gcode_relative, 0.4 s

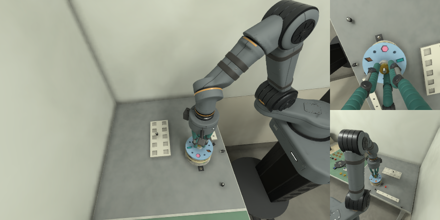R 486 4 107, 0 0 -100, 89 46 0, 24. Base. Camera 597 338 711, 3 -67 -74, -100 5 -9

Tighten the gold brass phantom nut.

G91 G1 X-0.2 Y-0.2 Z0.1 A-0.3 B-0.2 C-0.7 S33.9
